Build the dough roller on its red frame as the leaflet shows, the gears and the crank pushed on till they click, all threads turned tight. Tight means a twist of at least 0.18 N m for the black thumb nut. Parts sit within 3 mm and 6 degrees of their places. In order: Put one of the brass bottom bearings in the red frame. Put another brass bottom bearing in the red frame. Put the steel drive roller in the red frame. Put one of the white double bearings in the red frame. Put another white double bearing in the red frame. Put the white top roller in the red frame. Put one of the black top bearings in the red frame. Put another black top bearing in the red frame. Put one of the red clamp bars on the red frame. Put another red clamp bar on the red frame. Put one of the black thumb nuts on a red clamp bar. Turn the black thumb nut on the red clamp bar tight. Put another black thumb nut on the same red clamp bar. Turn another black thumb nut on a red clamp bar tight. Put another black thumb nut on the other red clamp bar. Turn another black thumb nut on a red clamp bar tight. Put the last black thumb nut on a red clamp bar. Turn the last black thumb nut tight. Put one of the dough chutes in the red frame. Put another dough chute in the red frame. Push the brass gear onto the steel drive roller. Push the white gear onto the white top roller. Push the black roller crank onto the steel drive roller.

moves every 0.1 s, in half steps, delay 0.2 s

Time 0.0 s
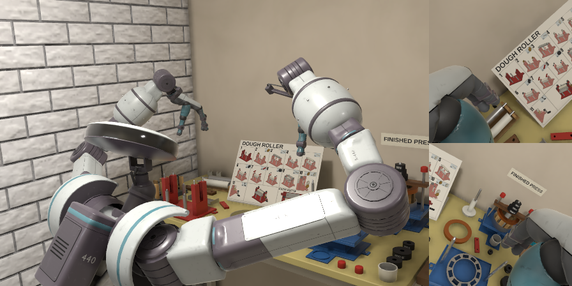C512 R570570561500600500574500567119t521486652i530630654m506630655e575572446 L468574697501600500425501434119t521514652i530370654m506370654e362593661

hold
R500496500 L500496500
R498488499e506506513 L498488499e510502504
R498478499e511508521 L498478499e516500505
R500470500e508498521 L500470500e517490503
R500462500e505490522 L501462498e521482504
R498452499e504486524 L499452497e526480504
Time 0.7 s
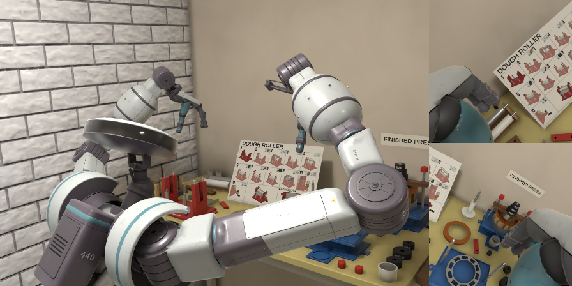C512 R570565561500600500574500567119t521486652i530630654m506630655e577572449 L468569697501600500425501434119t521514652i530370654m506370654e365592662

R498458499e503482518 L498456499e520478503
R500462500e502478513 L500462500e513474501
R500462500e501474510 L500462500e510470499
R500458500501500498500e500472512 L500458500e510468499
R500456500e499470509 L500456500501500498500e510466499
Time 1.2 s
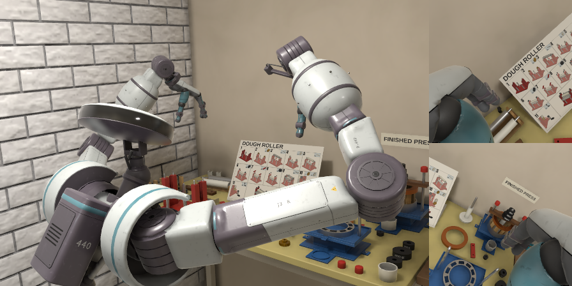C512 R569553561500600500574500567119t521486652i530630654m506630655e577567454 L467558697501600500425501434119t521514652i530370654m506370654e370585663

R500454500e498466511 L501452498e510464499
R498454499e497464512 L500454500e511464497
R498458499e498466511 L500458500e510464499
R500458500e497468508 L500458500e508464498
R500462500e499468506 L500460500e507466497
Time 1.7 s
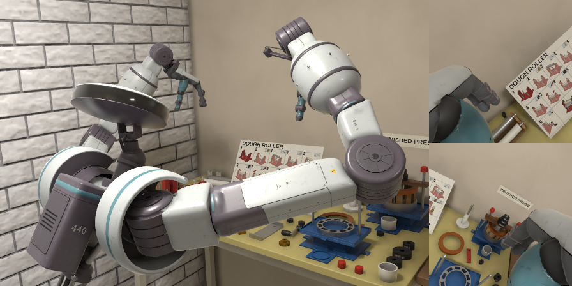C512 R569541561500600501574499567119t521486652i530630654m506630655e577558457 L467545697502600501425502434119t521514652i530370654m506370654e373575662

R500462500e497468505 L500462500e507466497
R500460500e496466507 L500460500e507464497
R500464500e497472505 L498464499e505468496
R498460499e496468507 L498460499e506464494
R498452499e494462506 L500452500e508458495
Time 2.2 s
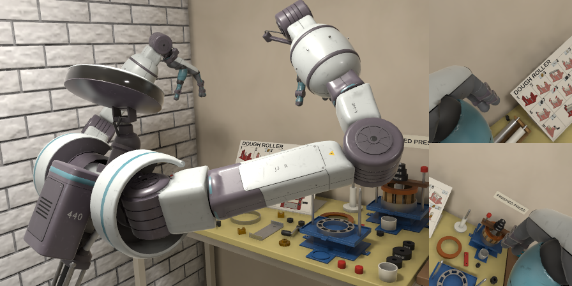C512 R569530561500600501574499567119t521486652i530630654m506630655e576549458 L467534697502600501425502434119t521514652i530370654m506370654e374566662

R498462499e495468504 L501462498e503466495
R500466500e495470504 L499464497502500501500e503468495
R500462500e493468503 L500462500e501466494
R500462500e493468503 L500464500e504466493
R500464500e492470502 L500464500e505466491
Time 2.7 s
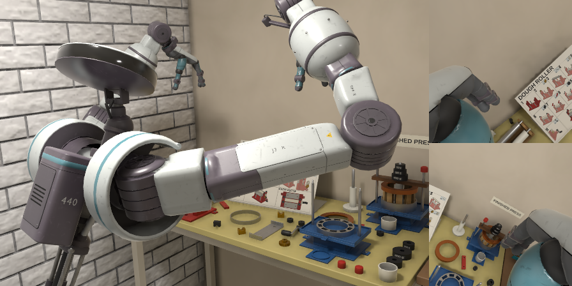C512 R569519560500600501574499567119t521486652i530630654m506630655e575540460 L467523697501600501425502434119t521514652i530370654m506370654e376556660

R502466501e490468501 L502466501e504464490
R503474502e488472500 L503474502e500466488
R503486502e492486502 L503486502499500502500e501478491
R504496505499500502500e496500510 L504498505e508494495
R504508505e500512514 L504510505499500502500e512510500
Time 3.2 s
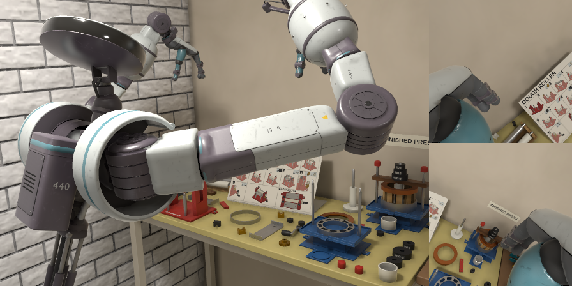C512 R569511561501600501574499567119t521486652i530630654m506630655e572533460 L467515697501600501425502434119t521514652i530370654m506370654e376547658

R502502504
hold
hold
hold
R493508496504498493500t500502501i500498501m500497500e500498474 L494506494496504495500t500498501i500502501m500503500
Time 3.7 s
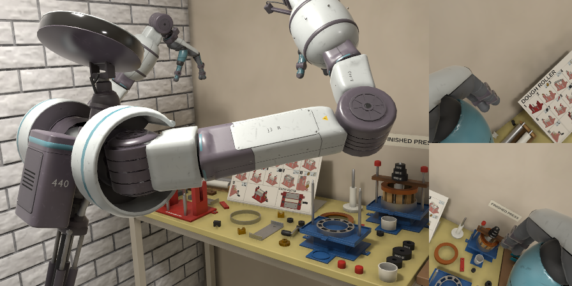C512 R570512562499600500574500567119t521486652i530630654m506630655e572535462 L468516698500600500425501434119t521514652i530370654m506370654e378548658

R489526495510494487500t500506501i500494501m500494500e499500441 L492522490492510490500t500494501i500506501m500506500e462516497
R476552492519488481500t500509501i500491501m500491500e500526408 L483542482484520483500t500491501i500509501m500509500
R462576488525478478500t500510501i500490500m500490500e498558397 L475554473478528475500t500490501i500510500m500510500
R455588493522470480500t500510500i500490500m500489500e496574408 L472564469474532470500t500490500i500509500m500511500
R456586499516466486500t500510500i500490500m500489500e491570424 L472564469474532470500t500490500i500510500m500511500
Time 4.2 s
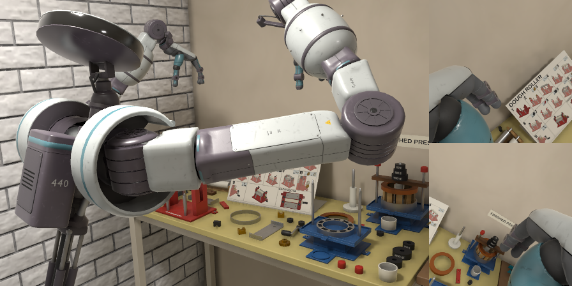C512 R566523561512598513566482573104t522496653i530619655m506621654e572540445 L465525693511599489417504445104t522504653i530381655m506379654e367556656

R459586505511464490500t500511500i500490500m500489500e487562433 L474566470475530473500t500490500i500510500m500511500
R463580510505462496500t500511500i500490500m500489500e488550448 L476562474475528473500t499489500i500511500m500511500
R465576511498462499500t500511500i500490500m500489500 L476562474476526474500t500489500i500510500m500511500
R465570511497464501500t500510500i500490500m500489500 L475560473477524476500t500491500i500504500m500505500
R467564512493464503500t500509500i500489500m500489500 L473558471477522476500t500498500i500504500m500505500
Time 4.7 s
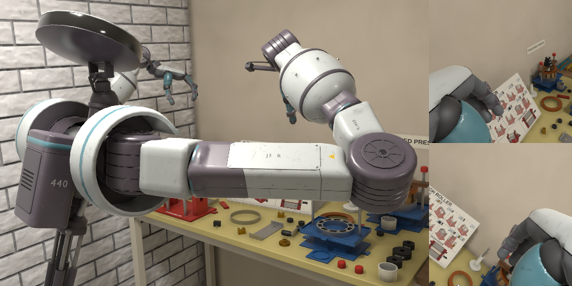C512 R555545562515596525537472589070t522513653i530603655m506603654e569556429 L459542684530588464407517467070t521488653i530397655m506397654e348574650

R468560513490464505500t500509500i500489500m500489500 L474558470479520477500t500498500i500503500
R471556517490466505500t500509500i500495500m500495500 L475560473479518477500t500495500i500505500e462554467
R472556518490466505500t500502500i500496500m500496500 L476560471478518479500t500501500i500501500e467558466
R471554517487466506500t500503500 L471562468479516480500t500499500i500502500m500501500e474566463
R471554517486466508500t500502499i500496499 L470566465479516480500i500499500m499500500e480578457
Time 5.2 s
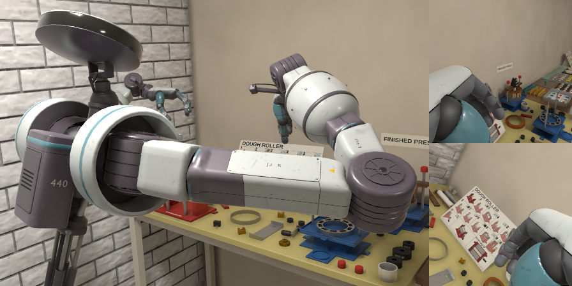C512 R546562566504598520507480598045t522525653i530590655m506590655e569563430 L453557675538572442408532479059t522482653i530403655m506402654e336589641

R472548518487466506500t501512498i500492498m500496499 L468564464479514477500t500499500m500499500
R472550518485468505500t500502500i501500500m500499500 L463570461476512478500
R472544518484470507500t500505500i500498500m500498500 L454578453474510477500
R476538516485472505500t499496501i500504501m500502500 L448584447474508477500
R484530511489480503500 L443588444473504479500m500501500
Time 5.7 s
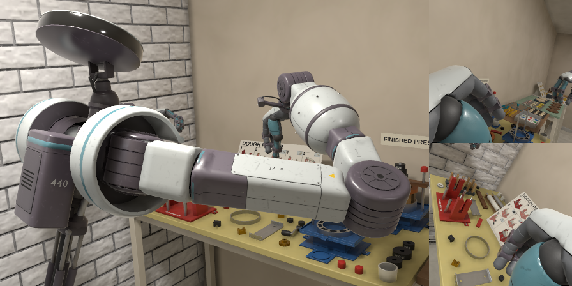C512 R537575570494600507477492597035t522531653i530586654m506587654e570569441 L443574663544550426414547481060t521482653i530402655m506401654e331613626

R489518507493488503500 L437588438472500480500
R494506501496494502500t500498500 L430590431470492484500e462590364
L425592428471486487500e454578347
R498498499 L420590424473482490500
L417586425473476495500
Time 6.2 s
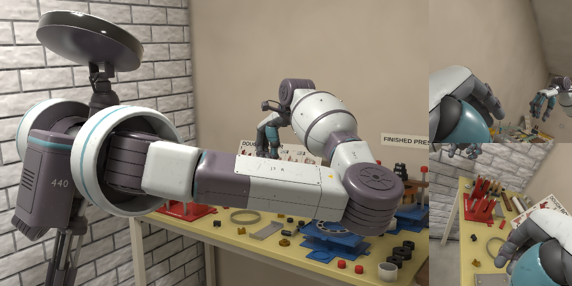C512 R535580572492600500466497594040t521528653i530588655m506588654e571571447 L426597646555522420425554463060t521482653i530402655m506402654e323639591

L415582424472470499500
L412580422472466504500
L410576421472462506500e458490295
L409572420473460509500
L409570420474458512500
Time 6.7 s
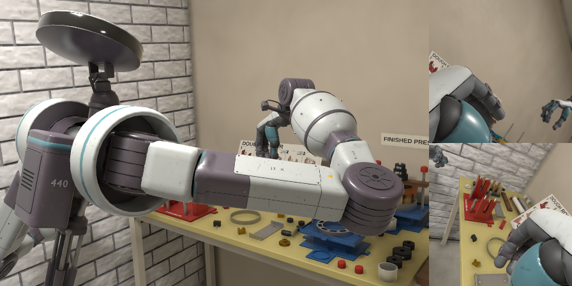C512 R534580572492600500466497594040t521528653i530588655m506588654e571571447 L403619626578503438442540429060t521482653i530402655m506402655e311646538

L410570421474458512500
L412568422474458512500
L417564425475460510500e523432333
L428556434478466510500e505420371
L444546446483472508500e484414408
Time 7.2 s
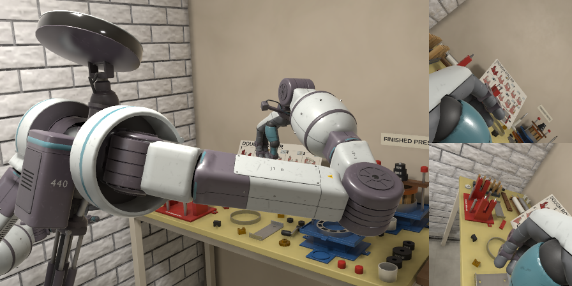C512 R534580572492600500466497594040t521528653i530588655m506588654e571571447 L380637607596501474474514405060t521482653i530402655m506402654e312631485

R499502502 L461532464489480507500e480430441
Re501492498 L475520480492488505500e486456470
L489510491e490478489
hold
L500500500
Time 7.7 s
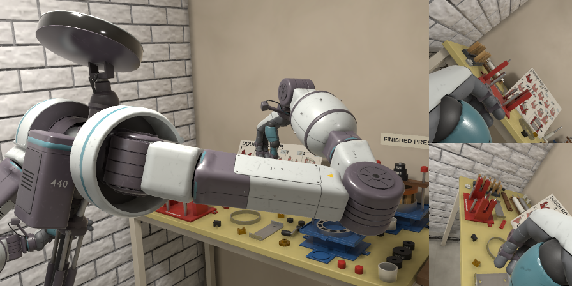C512 R534580572492600500466497594040t521528653i530588655m506588654e571570446 L370645598599505490490503401060t521482653i530402655m506402654e309616470

hold
hold
B506501502
B517504505
B530507509
B541510513
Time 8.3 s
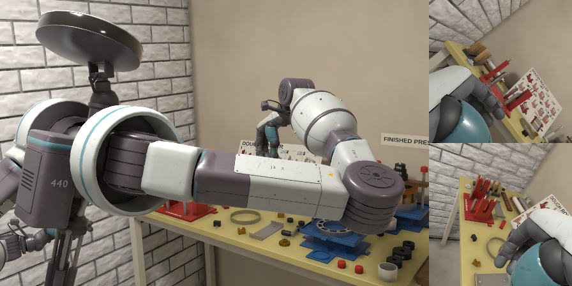C512 R534580573492600500466497594040t521528653i530588655m506588654e573570450 L370645599599504490490504401060t521482653i530402655m506402654e311616472

B551512516
B557514517
B560515518
B561515519
B559515519
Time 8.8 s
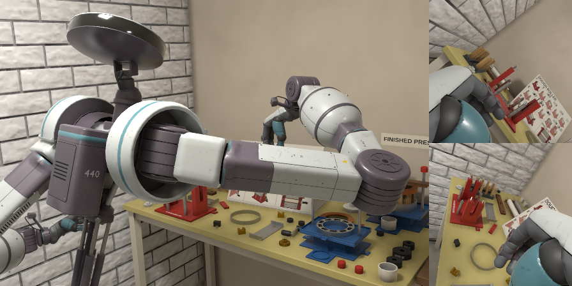C512 R545580602492600499461497592040t521528653i530588655m506588654e591570483 L379645619600505495495504400060t521482653i530402655m506402654e328616490

B553513517
B545511514
B536509511
B525506507
B512502504
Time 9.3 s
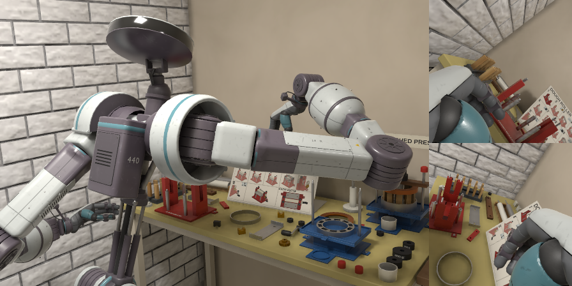C512 R555581636492600498455498589040t521528653i530588655m506588654e607570518 L388645643600505502501503400060t521482653i530402655m506402654e344616508

hold
hold
hold
hold
hold
